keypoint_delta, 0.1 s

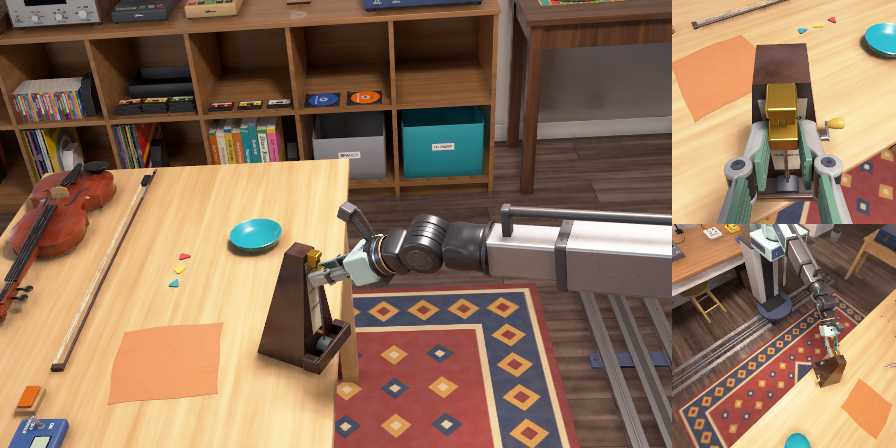R -88 824 1108, -76 50 42, 48 0 88, 21. Camera 1011, -4 55 84, 100 8 0

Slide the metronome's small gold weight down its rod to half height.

R500504500504500507496500492
